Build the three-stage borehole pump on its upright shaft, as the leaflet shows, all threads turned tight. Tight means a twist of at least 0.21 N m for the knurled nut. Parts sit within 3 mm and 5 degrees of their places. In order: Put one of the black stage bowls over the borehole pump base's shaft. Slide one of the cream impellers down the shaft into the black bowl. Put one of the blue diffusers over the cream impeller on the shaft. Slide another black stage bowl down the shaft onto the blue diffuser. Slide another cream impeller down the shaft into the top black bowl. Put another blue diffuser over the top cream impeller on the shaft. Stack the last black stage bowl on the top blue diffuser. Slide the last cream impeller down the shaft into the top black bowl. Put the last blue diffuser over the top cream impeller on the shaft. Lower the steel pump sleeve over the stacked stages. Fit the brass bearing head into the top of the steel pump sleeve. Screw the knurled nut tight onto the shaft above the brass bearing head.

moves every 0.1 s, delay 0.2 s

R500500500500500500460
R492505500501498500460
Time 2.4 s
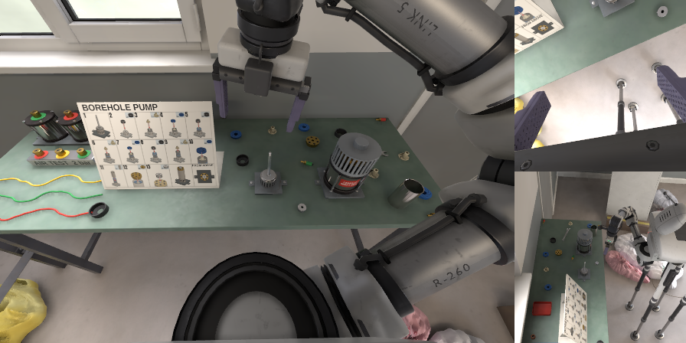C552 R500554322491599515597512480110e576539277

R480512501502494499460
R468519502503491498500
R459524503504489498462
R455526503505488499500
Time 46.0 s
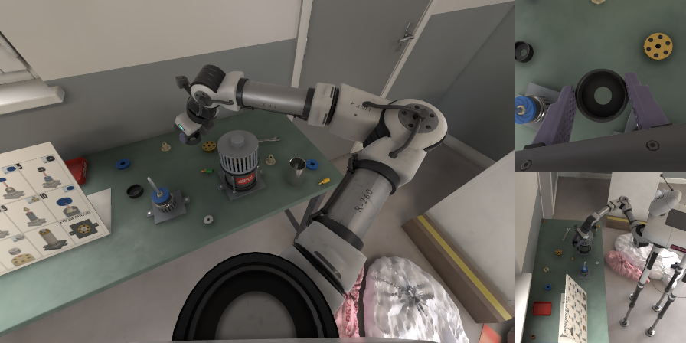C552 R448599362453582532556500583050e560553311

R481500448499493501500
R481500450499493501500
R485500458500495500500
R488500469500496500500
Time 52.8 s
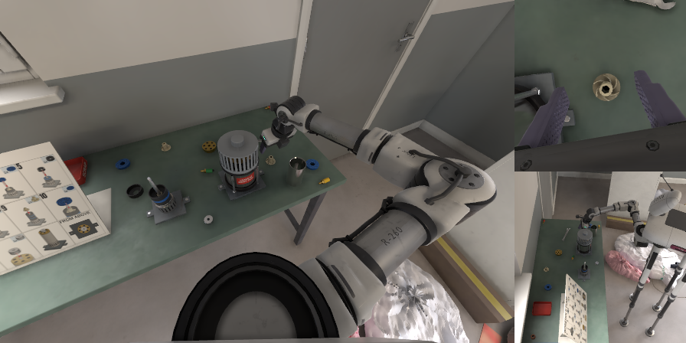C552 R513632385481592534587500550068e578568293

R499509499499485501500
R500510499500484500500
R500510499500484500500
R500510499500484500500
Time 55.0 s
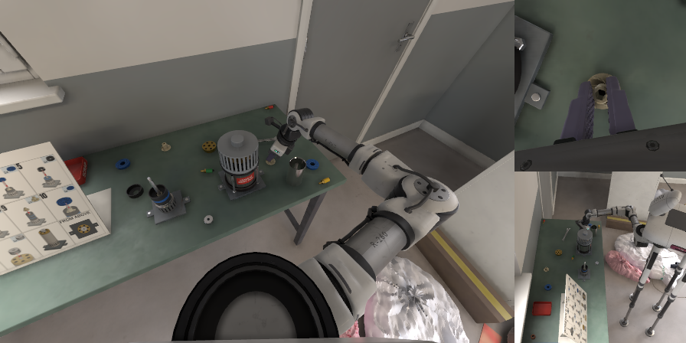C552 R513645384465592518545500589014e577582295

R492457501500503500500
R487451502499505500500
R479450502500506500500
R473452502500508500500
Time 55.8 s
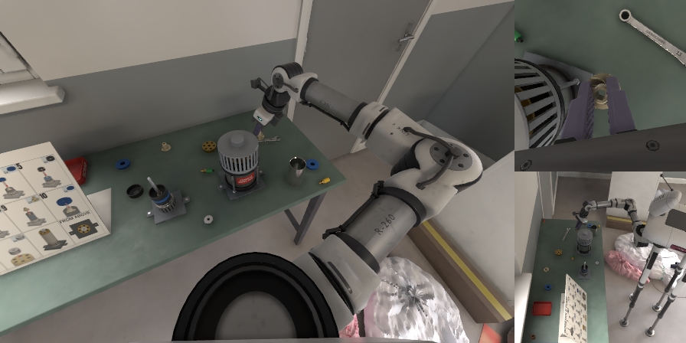C552 R499610386468592522558500581014e572563299

R460466491500511500500
R458471485500511500500e482476509
R457479478500510500500e485489511
R457487471500509501500e486494511
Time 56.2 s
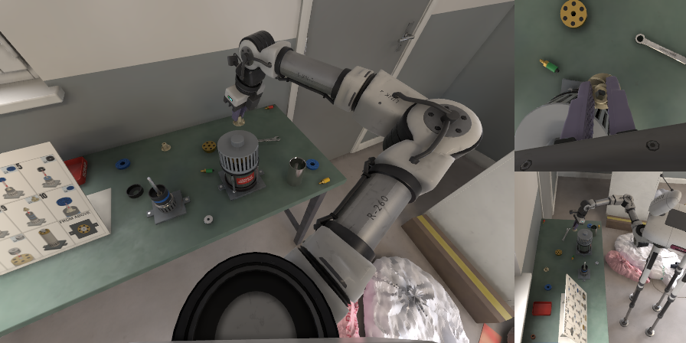C552 R482594383473592527571500571014e564549304

R460496466500508501500e488501512
R462502462500507500500e488500511
R464507460500506500500e486502513
R465508459500506500500e484504515
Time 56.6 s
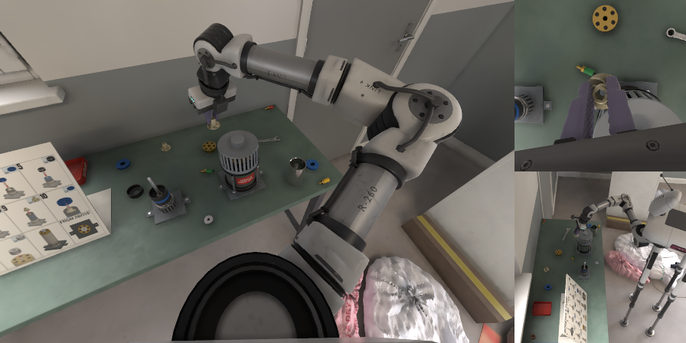C552 R464590370476592531579500561014e558546309

R465509459500506500500e480498515
R465510459500506500500e475499518
R465510459500506500500e471503521
R465510459499506501500e466498519
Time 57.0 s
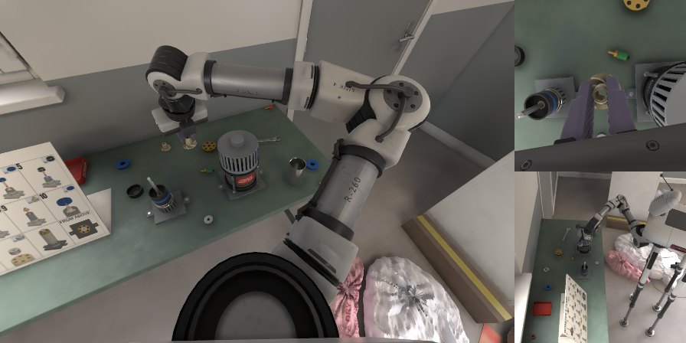C552 R449594353479592533584499554014e551546315

R466509459499506501500e461501520
R467508460500505500500e457505521
R472508466500504500500e461501516
R479506476500504500500
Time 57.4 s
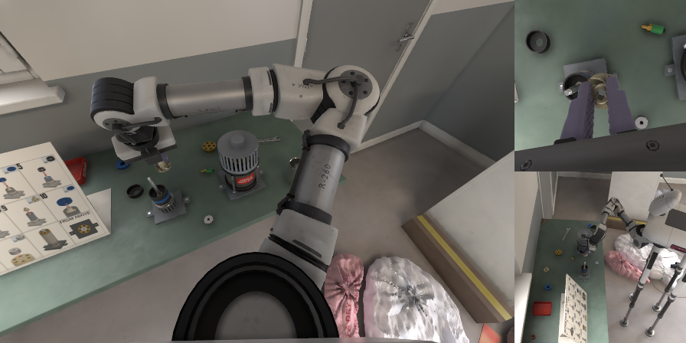C552 R434598335482592535589500546014e537546324

R489503487
R497501495
hold
hold
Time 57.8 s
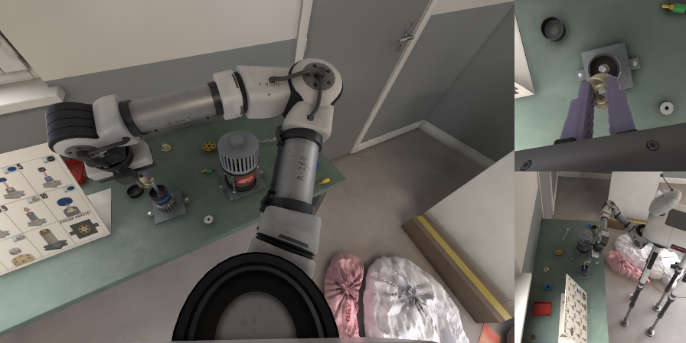C552 R426600326484592536591500542014e523545329

R497501508500499500500
R494502515500498500500
R494503514
R496503510500499501500
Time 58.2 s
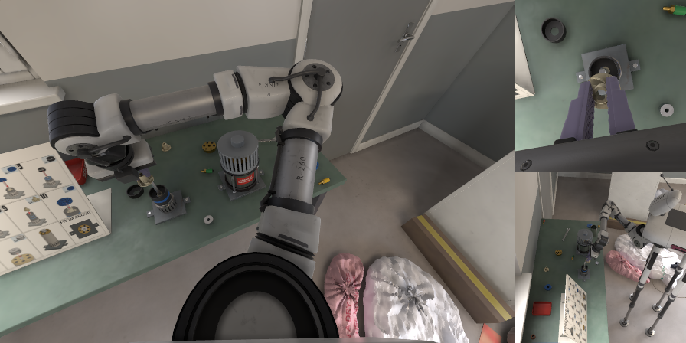C552 R425600328483592535590500543014e523546329

R498505506
R499507503
R499505501
hold
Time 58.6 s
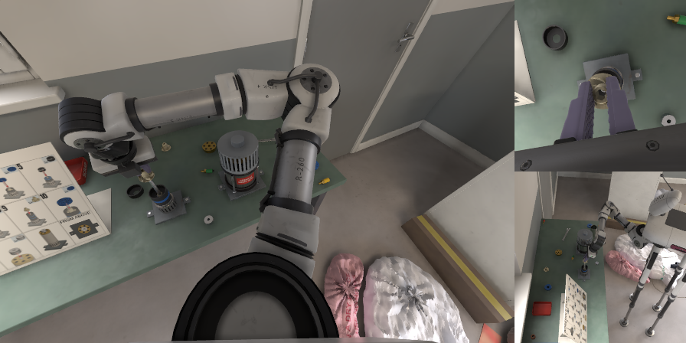C552 R424602332482592535590501544014e523548330

R500500500
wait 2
R500501500
hold
R500503500
R500505500
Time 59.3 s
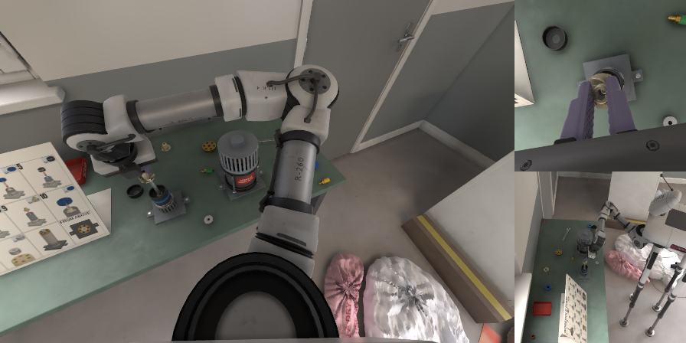C552 R424603332482592535590501544014e523548330

R500506500
R500505500500499500500
R500503499
hold
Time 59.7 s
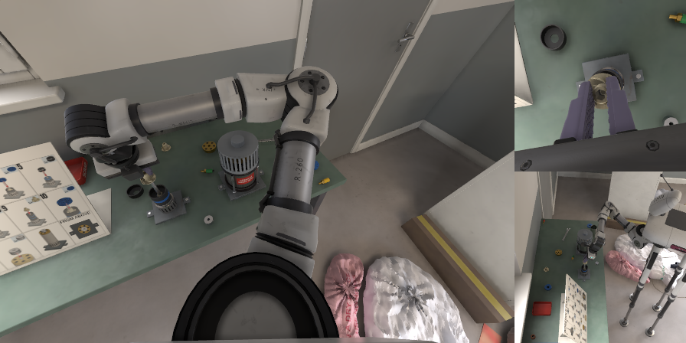C552 R424605332482592535590501544014e523549330

R500500500
hold
R500501500
R500506500
R500512500
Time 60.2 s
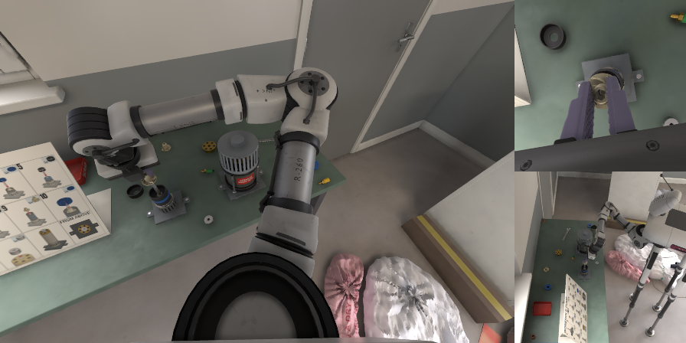C552 R424606332482592535589501545014e523549330

R500518500
R500523500500500500500
R499533500
R499536500
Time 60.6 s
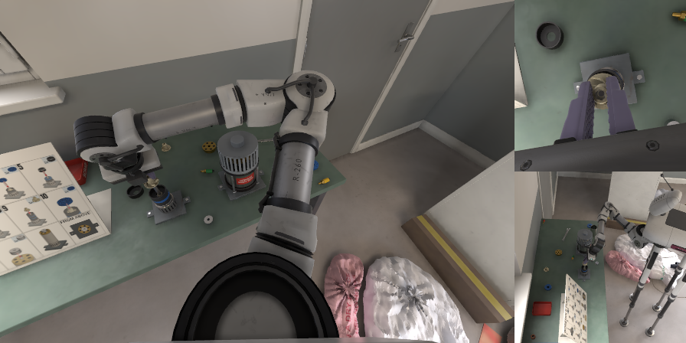C551 R424610332482592536589500545014e523551331

R499533500
R499529500
R499525500
R499521500
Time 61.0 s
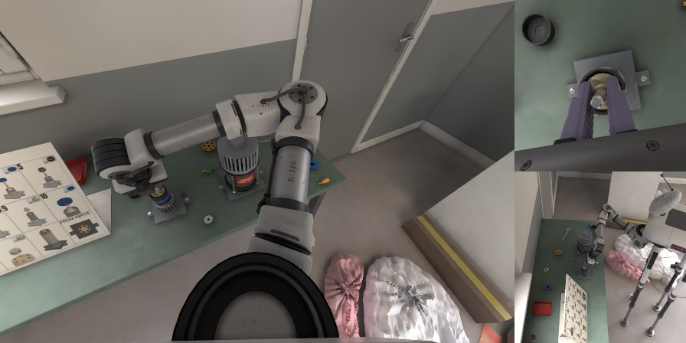C552 R424622332482592536589500545014e522556333

R499518500
hold
hold
R499509500497500499510
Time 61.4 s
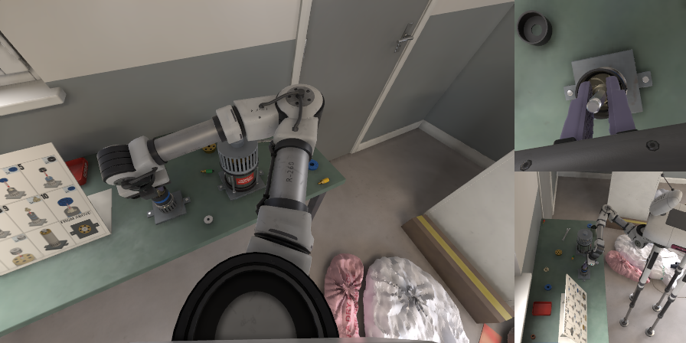C551 R423625333481591537589500545014e521558334

R499503500497500499509
R499501500498500500500
hold
hold
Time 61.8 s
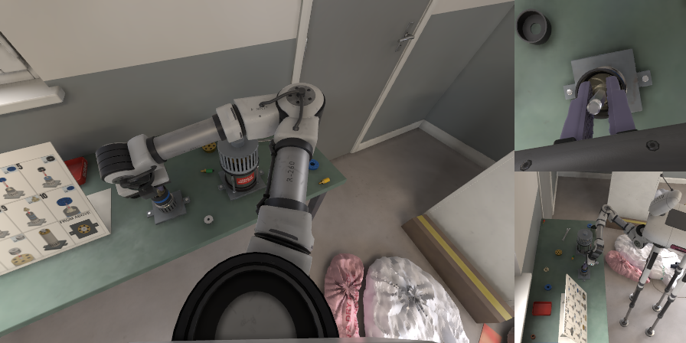C552 R424624332482592536589500545014e521557333

R500499500
R500496500
R500494500
R500496500
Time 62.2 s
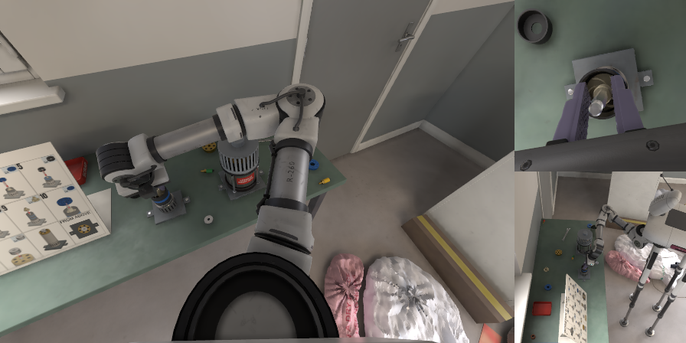C552 R424624332482592535589501545023e521558333

hold
hold
R501485501500500500540
R504469502500500500540
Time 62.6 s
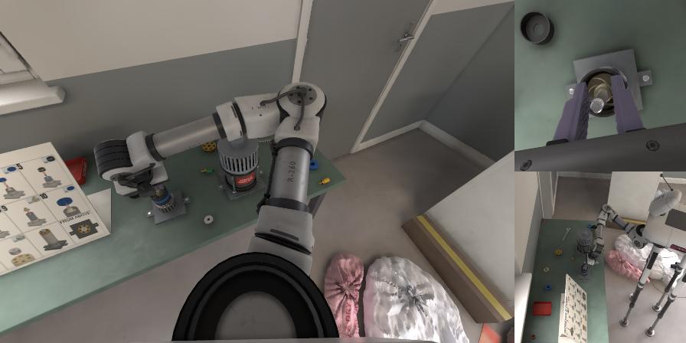C552 R424623332482592535589501545023e522557333

R511459507501499500540
R518457514501498500540
R528462522501498500540
R537468528501499501527
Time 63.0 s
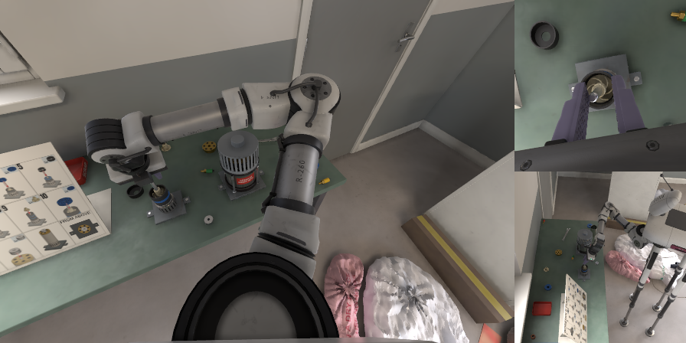C552 R427610334481592535589500546032e526552330

R541479530501498501500e543508481
R541485531502497500500
R542487532
R542487532501498501500
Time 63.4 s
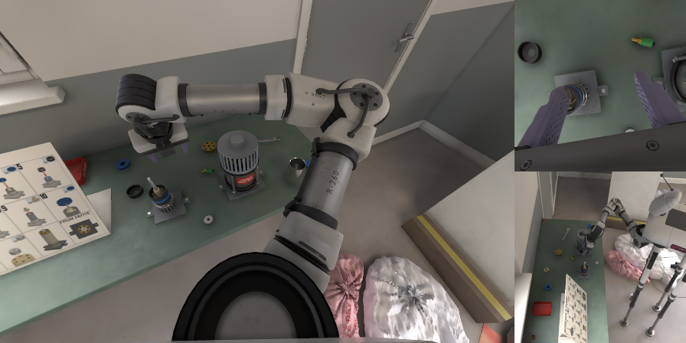C552 R442598346479591536587501549068e542551323

R542487531501497501500
R542488532
R542489531502498500500
R543492530502497500500
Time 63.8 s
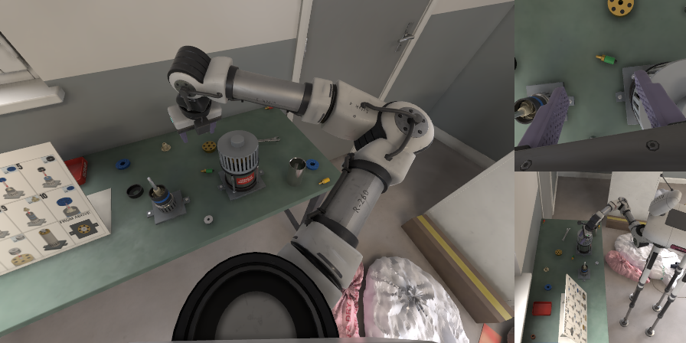C552 R460592359477590537585501552068e558555313

R545497529501497501500
R546501528501498501500
R546507525502498501500
R546512523502497500500
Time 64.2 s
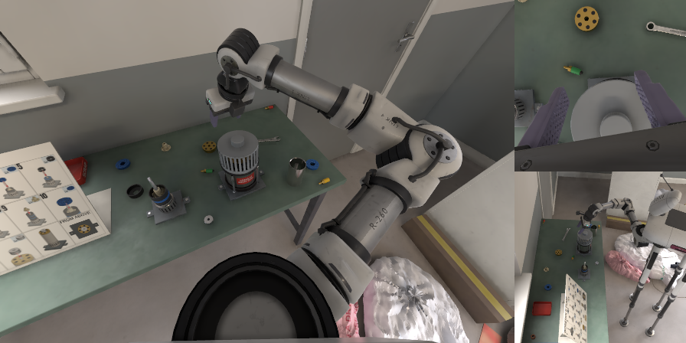C552 R479589372474589537583501556068e567561305

R547517520501497500500e515523483
R546521518501498501500e514527483
R546524513502498501500
R546526509502497501500
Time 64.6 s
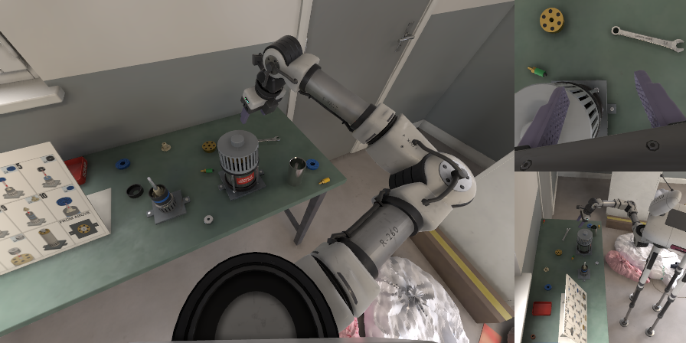C552 R500594382471588538581501559068e575569297

R544529503501496501500
R543532500501497501500
R542533496502497501500
R541533494502497501500
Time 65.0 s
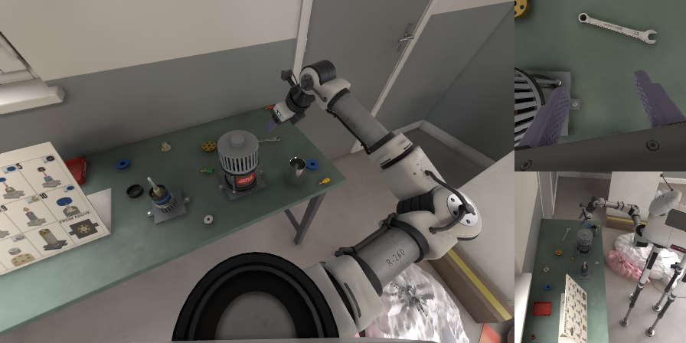C552 R519606385468586539578501563068e580581288

R541533493501496501500
R541534493501496501500
R540534493501497501500
R538532493501497501500
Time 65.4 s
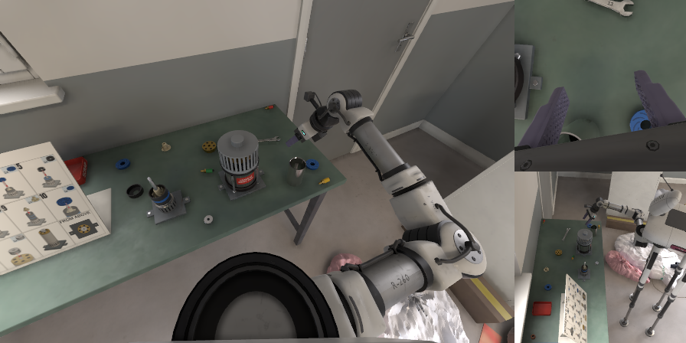C552 R537620382464585539574500567068e584592277

R532526494501497501500
R524519496501498500500
R513511498501499500500
hold
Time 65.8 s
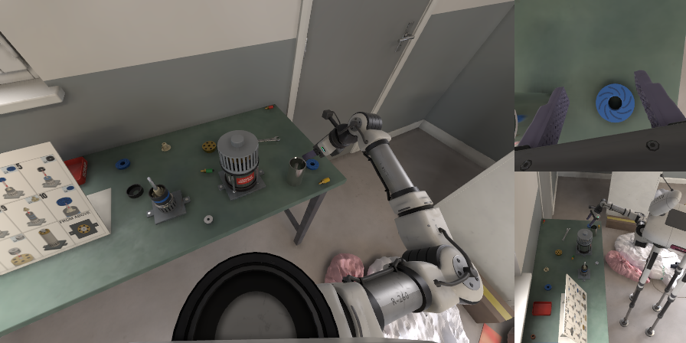C552 R552633379461583539571500570068e584600268

R500500500
hold
R500502500
R500514500
